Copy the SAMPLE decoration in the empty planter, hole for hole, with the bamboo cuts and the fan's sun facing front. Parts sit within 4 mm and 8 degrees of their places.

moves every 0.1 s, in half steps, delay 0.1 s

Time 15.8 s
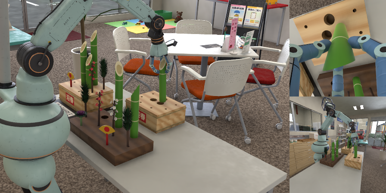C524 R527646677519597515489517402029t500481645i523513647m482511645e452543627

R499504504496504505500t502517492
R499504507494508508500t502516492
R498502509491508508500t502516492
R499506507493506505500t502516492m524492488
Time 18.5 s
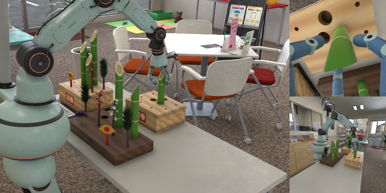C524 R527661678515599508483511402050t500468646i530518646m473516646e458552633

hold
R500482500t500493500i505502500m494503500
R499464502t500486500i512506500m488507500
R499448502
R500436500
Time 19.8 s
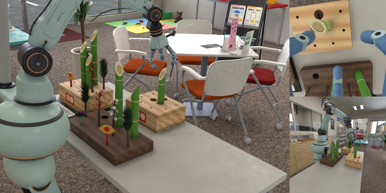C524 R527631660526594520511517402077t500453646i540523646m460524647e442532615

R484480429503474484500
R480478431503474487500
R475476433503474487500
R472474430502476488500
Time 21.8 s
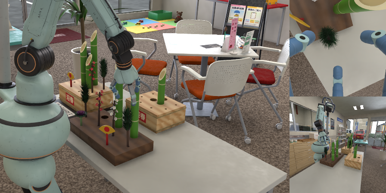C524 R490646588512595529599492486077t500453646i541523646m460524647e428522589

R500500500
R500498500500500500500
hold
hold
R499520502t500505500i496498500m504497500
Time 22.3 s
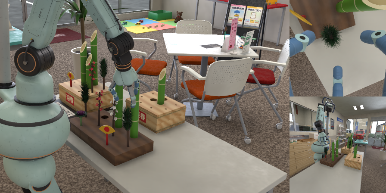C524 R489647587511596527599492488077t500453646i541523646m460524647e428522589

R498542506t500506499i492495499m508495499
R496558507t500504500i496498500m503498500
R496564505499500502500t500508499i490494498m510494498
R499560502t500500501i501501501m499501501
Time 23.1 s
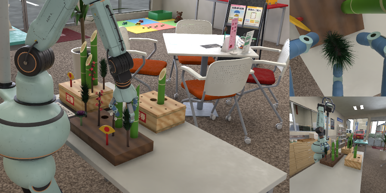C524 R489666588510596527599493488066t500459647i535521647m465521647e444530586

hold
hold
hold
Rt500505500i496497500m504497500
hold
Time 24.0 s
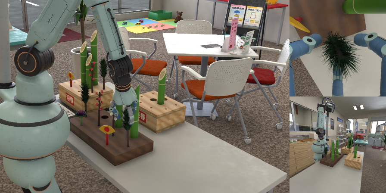C524 R489668588510596527599493488055t500465647i531518647m470518647e446531585

Rt500503499i497498499m503498499
Rt500508497i489494496m511494496
Rt500514495i482490493m518490493
Rt500516495i480489492m520488492
R499490502
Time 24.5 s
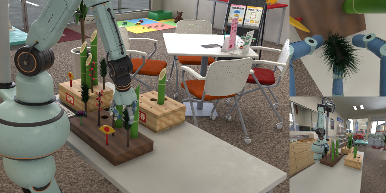C524 R489668588510596527599493488050t500467646i529517646m472517646e446531585

R499474502
R500462500
R501458498
R500456500
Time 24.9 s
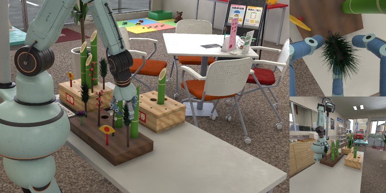C524 R489662588510596527599493488050t500468646i528517646m472516646e442528586

R500452500
R509442502
R520432507500498500500
R547438516502494501500
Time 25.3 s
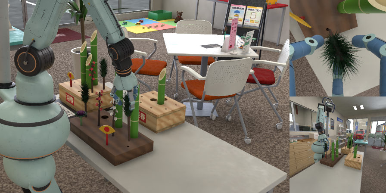C524 R490650588511596527599492488050t500468646i528517646m471516646e433524589

R580454525502490501500
R599474541502488501500
R602486556500486500500
R593494570500486500500
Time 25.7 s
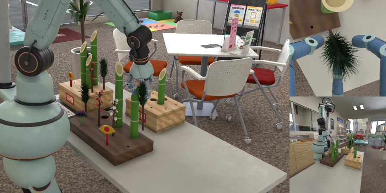C524 R507641595507596527600494495050t500468646i528517646m471516646e436525591

R585496579500488500500
R580498585501490498500
R575500591501490498500
R570500595501490498500i482488493m520489492
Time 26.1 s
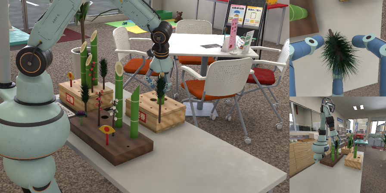C524 R525640613504596527600495504050t500468646i528517646m471516646e449532596

R567502595503490500500
R563500599503490500500
R559500601501488498500
R551498605501488498500
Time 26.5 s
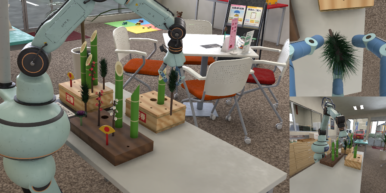C524 R539640633501596527599495512050t500467646i529517646m472517646e460542604

R542496608500488500500
R532494602500488500500
R523494595503488500500
R514492580503490500500
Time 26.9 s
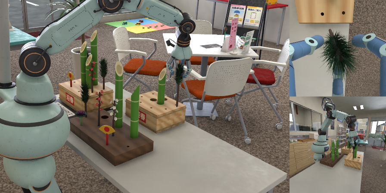C524 R547639656498596527598496522050t500467646i529517646m472517646e468554614

R509494565501492498500
R505494554501494498500
R501494545500494500500
R500496531500496500500
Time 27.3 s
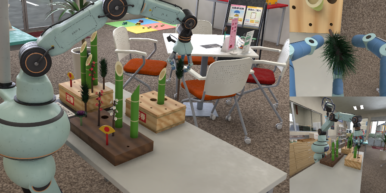C524 R549638669496596527596496527050t500467646i529517646m472517646e472561621

R500498516
hold
hold
hold
hold
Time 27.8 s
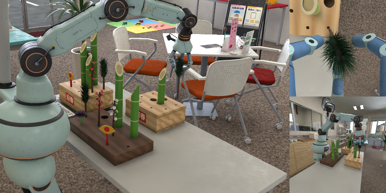C524 R549637672496596527596496529050t500467646i529516646m472517646e472564624

R497512503500498500500
R495524503498496499500
R493530505496498499500
R491528505496498499500
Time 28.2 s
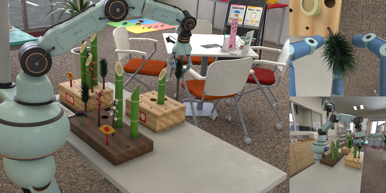C524 R548641673496597526595496530050t500467646i529516646m472517646e472564624

R495522503
R499514502
R500516500
R500522500
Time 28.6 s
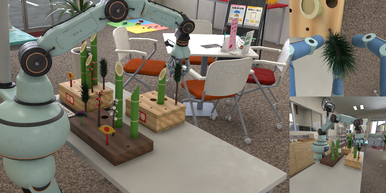C524 R547645674496597524595496531050t500467646i529516646m472517646e472565625

R500526500
R500530500i481490493m519488492
R500534500
R500534500
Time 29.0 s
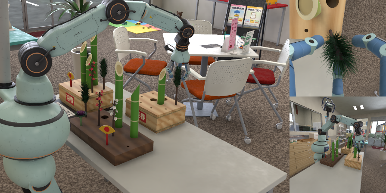C524 R547651674496597524595496531050t500467646i528517646m472516646e473566626

R500532500
R500528500
R500518500
R500506500
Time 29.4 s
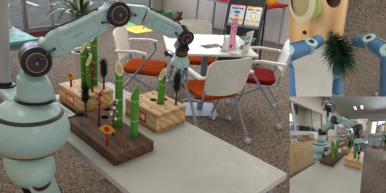C524 R547658674496597524595496531050t500467646i528517646m472516646e474569626

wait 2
Rt500511496i486492495m515491494
Rt500504499i495497499m505497499
Rt500499500i501500500m499500500
Rt500497500i503502500m497502500
Rt500495500i504502500m496502500
Rt500491500i508504500m492505500
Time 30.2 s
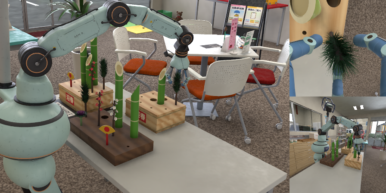C524 R547658674496597524595496531055t500465646i531518646m469518647e474569626

Rt500493500i506503500m494504500
hold
R500496500m499501500
R500482500
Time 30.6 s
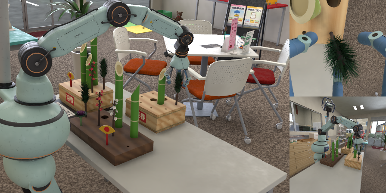C524 R547658674496597524595496531070t500457646i537521646m463522647e474569626

R500466500
R500452500
R500442500
R500432500
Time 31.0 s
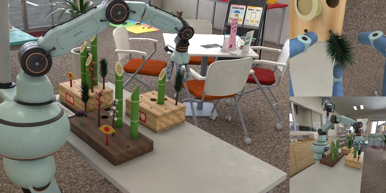C524 R547650674497597525595496531070t500457646i537521646m463522647e473567626

R500430500
R500438500
R500454500
R500476500
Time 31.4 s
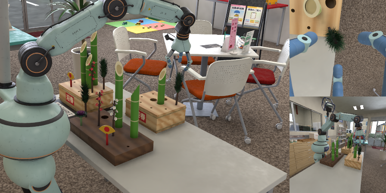C524 R547636673497597525595496531070t500457646i537521646m463522647e471562625

hold
hold
hold
R495496481504494501500t500512500i490494500m510494500
R487490456510486501500
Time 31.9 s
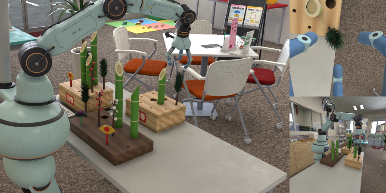C524 R547634673496597524595496531070t500457646i537521646m463522647e471562625

R481484429514478499500t500512500i490494500m510494500
R478482411516472500500t500507500i493496500m507496500
R474480397520466501500t500504499i495497499m506497498
R469480391522462502500t500504500i497498500m504498500
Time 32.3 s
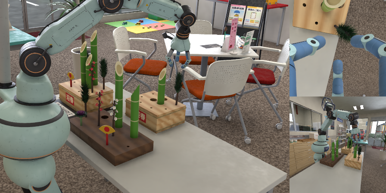C524 R544631660492594533589492544043t500471646i526515646m474515647e468553615

R463484388520460501500t500501500m501499500
R457490389518460500500t500506498i492496497m508495497
R449498392517458498500t500502500i498499500m501499500
R443504393517456498500t500504499i495497498m505497498
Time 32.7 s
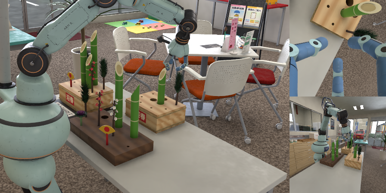C524 R535628637482588544573483566034t500475646i522512646m479512646e465546602

R438510399513458497500t500497502i503502502m497502502
R432516404511458496500t500503499i495497499m505497499
R425522409509456495500t500498501i503502502m497501502
R424528413505456494500i502501501m498501501
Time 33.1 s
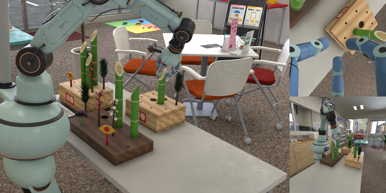C524 R522629615471584546549472582029t500476646i519511646m481511646e461542592

R421532416505456494500t500498501
R418534421505454491500
R417544428503452490500
R416554438502450486500
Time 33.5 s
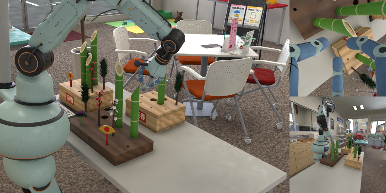C524 R505636596462583540518464591032t500475647i521512646m479512646e456538586

R418566452498446480500
R423574467494444476500
R430578484492444475500
R442576498492450475500
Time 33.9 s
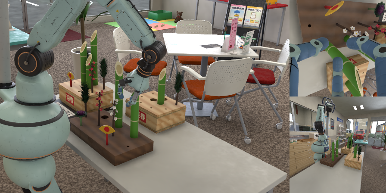C524 R487650585462589526477464590033t500475647i521512646m479512646e451534585

R455566507494460476500
R465554510494468479500
R474542512494476482500
R481534510496482486500
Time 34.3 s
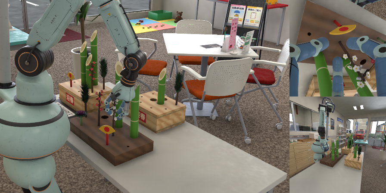C524 R477665585472595512445474579033t500475647i521512646m479512646e449532589

R484528510496484489500
R486524507498486490500
R492514504
hold
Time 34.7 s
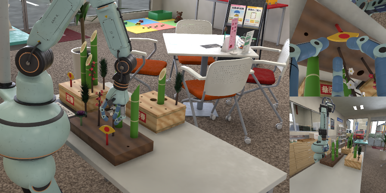C524 R473671587479598506433481572033t500475647i521512646m479512646e449533591

R500502500
hold
R499502502500498500500t500503500i497498500m503499500
R494518501t500504498i495497498m505497498
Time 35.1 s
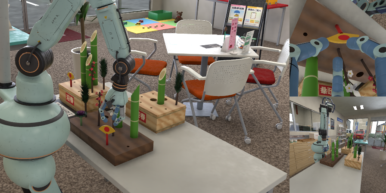C524 R473672587480598506433482572033t500475647i521512646m479512646e449533591

R490536502500498500500t500503500i498499500m502499500
R490542502t500505499i494497498m506496498
R490540502t500500501i500500501m499500501
R492536501t500503499i494497498m506497498
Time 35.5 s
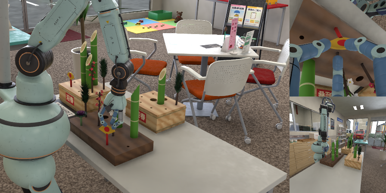C524 R471678588480598506432482571024t500480646i517510646m483510646e454536591

R493530502t500498501i502501501m497502501
R496516502
hold
R500500500i502501501
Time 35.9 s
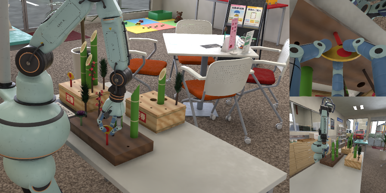C524 R470685588480598506432482571023t500480646i516509646m483510646e459540591

hold
Rt500505500i496498500m503498500
hold
Rt500505500i496497500m504498500
Rt500505500i496497500m504498500
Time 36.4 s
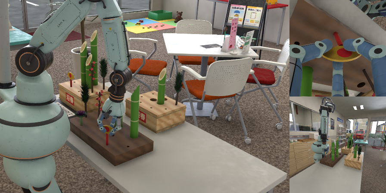C524 R470685588480598506432482571020t500483647i515509646m484509646e459540591

Rt500505500i496498500m504498500
Rt500505500i496498500m504498500
Rt500505500i496498500m504498500
Rt500505500i496497500m504498500
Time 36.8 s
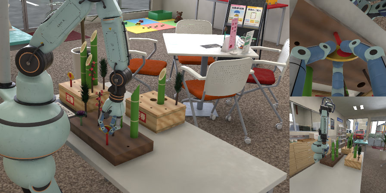C524 R470685588480598506432482571009t500489647i511506647m488507646e459540591

Ri495497500m500499500
Rt500500499i495497500m499500500
Rt500504498i496498497m505496497
Rt500510495i489494492m513492493
